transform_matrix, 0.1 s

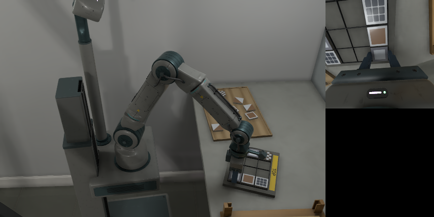R 463 -228 35, 0 0 -100, -44 -90 0, 46. Base. Camera 82 -1134 1096, 9 79 -61, 99 -13 -3
matrix: 0.899 -0.437 -0.002 0.463 -0.437 -0.899 0.003 -0.228 -0.003 -0.001 -1.000 0.035; gripper: 0.046
base: 0.000 0.000 0.000

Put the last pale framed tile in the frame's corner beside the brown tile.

matrix: 0.899 -0.437 -0.001 0.463 -0.437 -0.899 0.002 -0.228 -0.002 -0.002 -1.000 0.034; gripper: 0.061
